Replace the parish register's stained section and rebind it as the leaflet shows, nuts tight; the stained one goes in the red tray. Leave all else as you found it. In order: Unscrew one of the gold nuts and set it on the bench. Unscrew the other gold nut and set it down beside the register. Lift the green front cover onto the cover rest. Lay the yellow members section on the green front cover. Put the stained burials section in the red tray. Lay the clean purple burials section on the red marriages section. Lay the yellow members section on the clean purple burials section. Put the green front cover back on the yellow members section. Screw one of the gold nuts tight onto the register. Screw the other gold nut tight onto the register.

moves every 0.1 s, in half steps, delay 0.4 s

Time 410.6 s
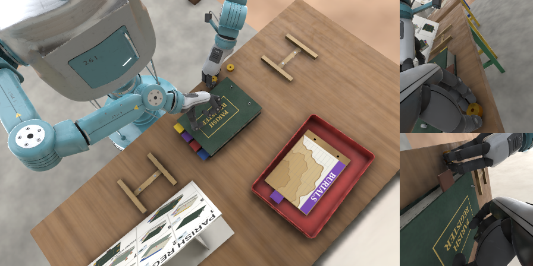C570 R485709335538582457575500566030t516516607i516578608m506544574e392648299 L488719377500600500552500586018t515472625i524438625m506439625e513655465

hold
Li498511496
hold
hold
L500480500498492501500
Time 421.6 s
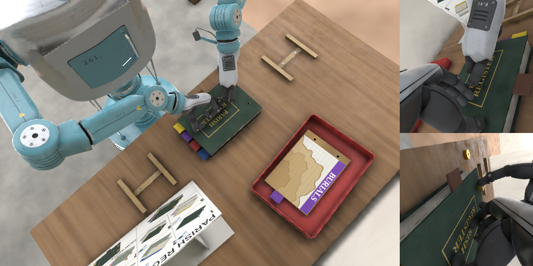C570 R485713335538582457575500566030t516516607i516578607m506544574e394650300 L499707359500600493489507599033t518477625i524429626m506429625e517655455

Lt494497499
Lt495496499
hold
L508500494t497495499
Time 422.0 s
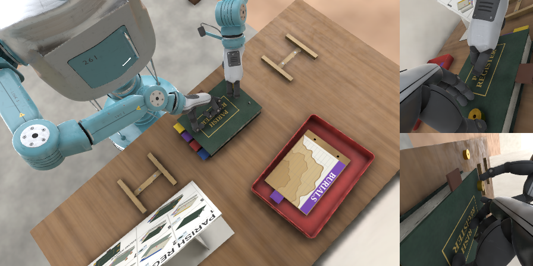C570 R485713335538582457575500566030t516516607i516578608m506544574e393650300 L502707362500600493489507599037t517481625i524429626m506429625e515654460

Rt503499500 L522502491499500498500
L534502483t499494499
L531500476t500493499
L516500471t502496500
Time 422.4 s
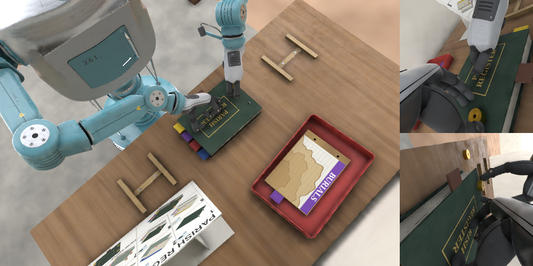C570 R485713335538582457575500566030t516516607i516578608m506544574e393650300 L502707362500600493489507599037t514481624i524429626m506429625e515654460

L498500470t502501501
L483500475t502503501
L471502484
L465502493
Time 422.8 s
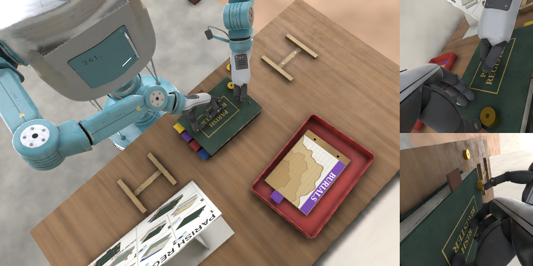C570 R485713335538582457575500566030t516516607i516578608m506544574e393650300 L507708358501600493489507599032t512475623i524429626m506429625e516654458

L461502506t504502500
L468502518t505504501
L487502525t504505501
L503504529t503506501
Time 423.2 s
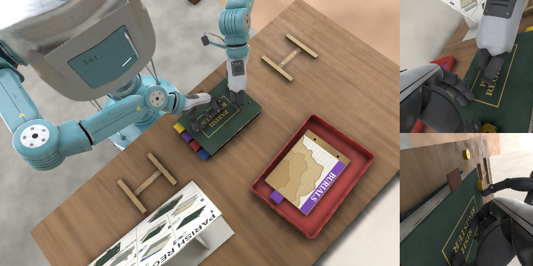C570 R485713335538582457575500566030t516516607i516578607m506544574e393650300 L504708354501600493489507599032t511476624i524429626m506429625e518656452

L520504526t501507501
L535504520t498507501
L542504508t495507501
L547504498t491506501
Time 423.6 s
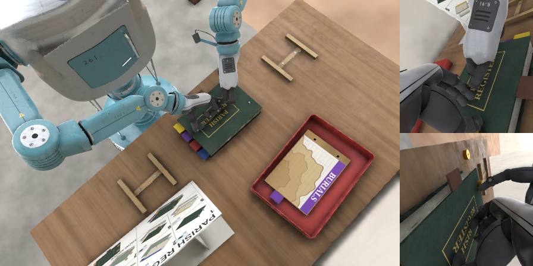C570 R485713335538582457575500566030t516516607i516578607m506544574e393650300 L499707357501600493490507599030t517474624i524429626m506429625e517656454

L539508484
Rt502499500 L521510474t488496500
L498504470t494495499
L483500475t498495499
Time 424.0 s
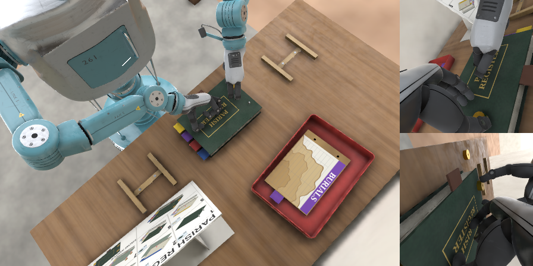C570 R485713335538582457575500566030t516516607i516578608m506544574e393650300 L504707360500600493489507599040t525484625i524429626m506429625e516654459

L471500484t502496499
L465500493t503498500
L464502507t506499501
Rt503499500 L470502517t507502501
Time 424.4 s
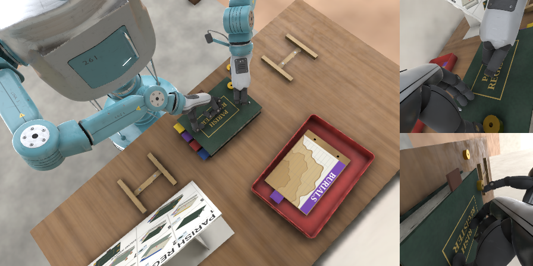C570 R485713335538582457575500566030t515516607i516578608m506544574e393650300 L506708355501600493489507599037t512481625i524429626m506429625e517655455

L487502527t505504501
L503502529t503505501
L520504526t501507501
L534504518
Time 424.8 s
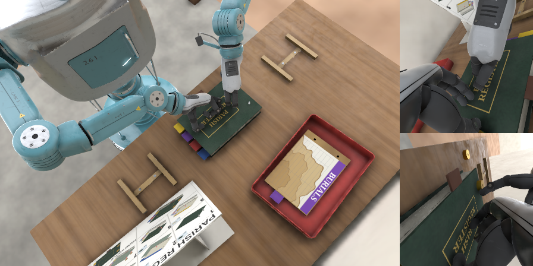C570 R485713335538582457575500566030t515516607i516578607m506544574e393650300 L500708355501600493490507599030t514474624i524429626m506429625e518656452

L544504507t495507501
L546504496t491506500
L539506484t490502500
L523506471t489494499e509498475
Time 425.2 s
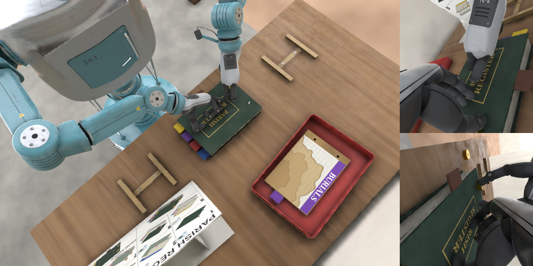C570 R485713335538582457575500566030t515516607i516578607m506544574e393650300 L500707360501600493490507599031t523475624i524429626m506429625e516655457

L500502470t493493499
Ri500499500 L483498475t495493499
L471502484t501496500
L465502493t503498500
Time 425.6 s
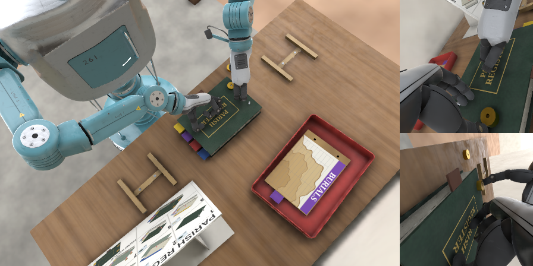C570 R485713335538582457575500566030t515516607i516578607m506544574e393650300 L507708359501600493489507599041t517485625i524429626m506429625e516655458

L463502505t506500501
L468502518t507503501
Ri500499501 L487502525t505504501
L505502528t503505501
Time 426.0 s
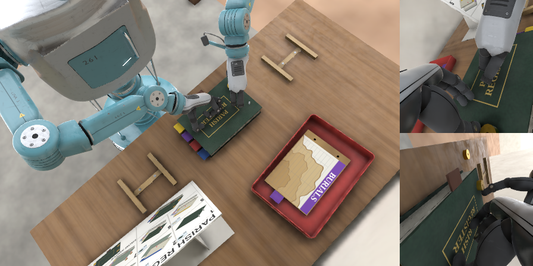C570 R485713335538582457575500566030t515516607i516578607m506544574e393650300 L504708354501600493489507599033t509477624i524429626m506429625e518655452

L522502526t501506501
L534502518t498507501
L542502508t495507501
Rt504498500 L546504496t491505501
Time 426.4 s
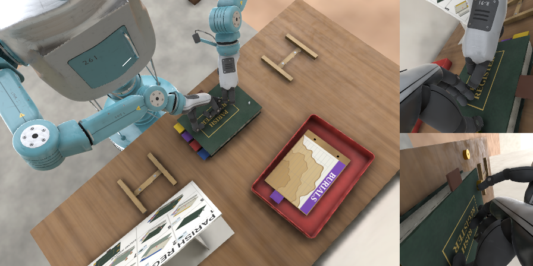C570 R485713335538582457575500566030t515516607i516578607m506544574e393650300 L498708357501600493490507599030t517474624i524429626m506429625e517655454

L540506481t490500500
L523504471t490494499
L498500470t496494499
L483500475t499495499
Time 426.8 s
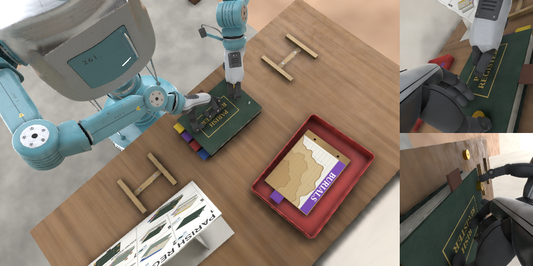C570 R485713335538582457575500566030t515516607i516578608m506544574e393650300 L504707361500600493489507599041t524485625i524429626m506429625e516654459

L471500484t502497500
L465500493
L463500505t505500500
Rt503499500 L468500518t506503501
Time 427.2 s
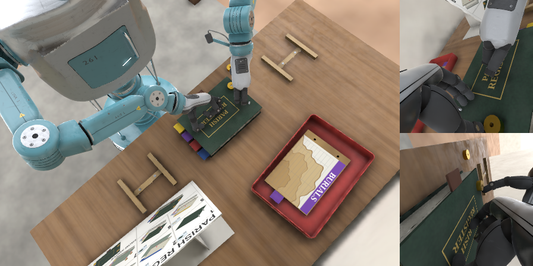C570 R485713335538582457575500566030t516516607i516578608m506544574e393650300 L507708355501600493489507599036t513480625i524429626m506429625e517655455

L487502525t504504501
L503504529
L520504526
Ri501500500 L529502523t497504500
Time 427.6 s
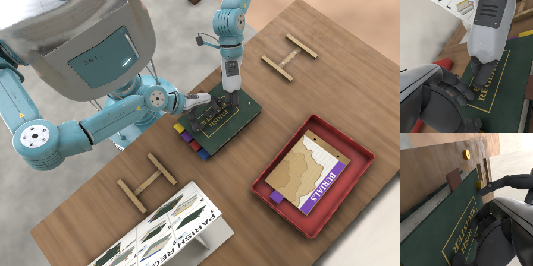C570 R485713335538582457575500566030t516516607i516578608m506544574e393650300 L500708355501600493490507599031t514475624i524429626m506429625e518656452

L525502513t495504500
Lt491504500
L511502500499500498500t490501500
L508502499t490499500
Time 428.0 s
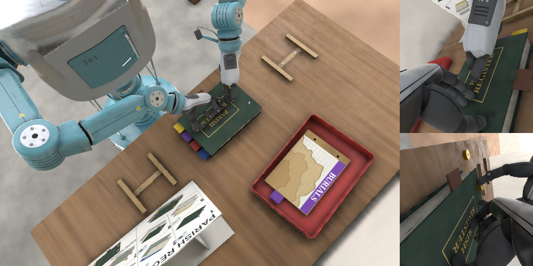C570 R485713335538582457575500566030t516516607i516578608m506544574e393650300 L500708360501600493490507599032t522476625i524429626m506429625e516655457

Lt493497499
Rt503499500 Lt499498499i500504500m500503500
L501504502504500500500t502498500i500510500m500509500
L500506506507500501500t503498500i500513500m500512500
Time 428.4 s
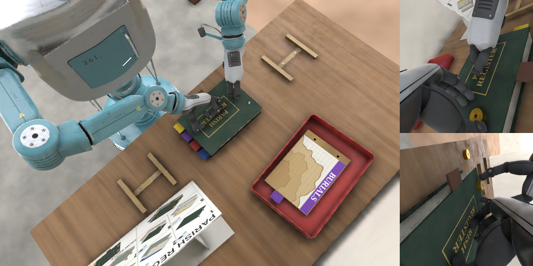C570 R485713335538582457575500566030t516516607i516578607m506544574e393650300 L503708362501600493489507599038t515482625i524429626m506429625e515655460

Ri500500501 L499508507510500502500t502498500i500504500m500503500
L499508507510500502500t502487498i499503498m500503498
L500504504t502475494i498507496m499507496
Lt501496500i500502500m500504500
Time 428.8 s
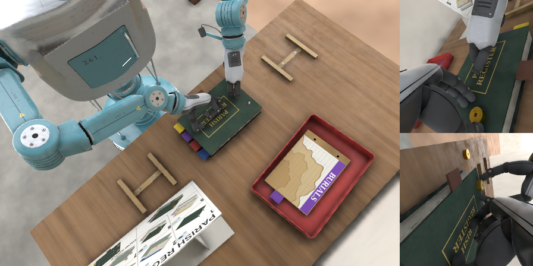C570 R485713335538582457575500566030t516516607i516578607m506544574e393650300 L503708362501600495489505599031t513481624i524435626m506434625e515655460

Lt500504501i500498501
Lt501492499i499503499m500501500
Lt502478493i498509496m500506496
Lt503473491i498512496m499509495
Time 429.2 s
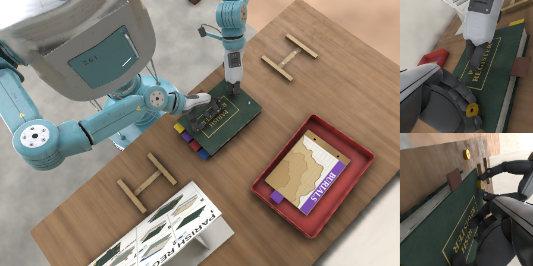C570 R485713335538582457575500566030t516516607i516578607m506544574e393650300 L502709364500600500489500599017t515472623i523439625m506441623e516655459

Lt502480494i499509497m500506497
Lt502480494i499512497m499508497
Lt502477492i498513496m500510496
Lt503474490i498515495m499511495
Lt503472490
L499502498t503472489
Rt503499501i500499500 L499502498502506499500t503471488i497515494m500511494
L499502498502524499500t503470488
L500502500500546500500
L500502500501568502500
